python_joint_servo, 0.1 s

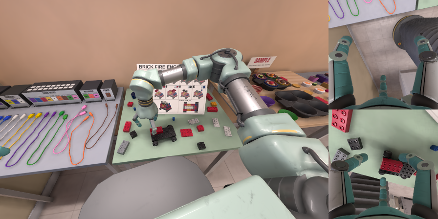R joints 100 22 -102 109 -112 95 -15, 442 -56 83, 0 0 -100, -32 -95 0, 80, tips 0 -47 147, 42 24 146, -42 24 146. L joints 132 74 -92 124 -120 151 -86, 299 368 290, 0 0 -100, 17 -99 0, 142, tips 0 82 147, 71 -41 147, -71 -41 147. Torso joints 269. Base. Head -18 45. Camera 102 -23 527, 67 -22 -71, -31 -95 0
right.servo_j([1.747, 0.388, -1.781, 1.897, -1.957, 1.654, -0.257])
right.gripper.move(0.080)
right.move_thumb(0.000, -0.047, 0.147)
right.move_index(0.042, 0.024, 0.146)
right.move_middle(-0.042, 0.024, 0.146)
left.servo_j([2.306, 1.290, -1.611, 2.159, -2.095, 2.634, -1.508])
left.gripper.move(0.142)
left.move_thumb(0.000, 0.082, 0.147)
left.move_index(0.071, -0.041, 0.147)
left.move_middle(-0.071, -0.041, 0.147)
torso.move(0.269)
base.move(0.000, 0.000, 0.000)
head.move(-0.313, 0.784)

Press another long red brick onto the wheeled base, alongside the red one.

right.servo_j([1.756, 0.334, -1.797, 1.827, -1.937, 1.632, -0.451])
right.gripper.move(0.081)
right.move_thumb(0.000, -0.048, 0.146)
left.servo_j([2.305, 1.290, -1.610, 2.160, -2.095, 2.634, -1.507])
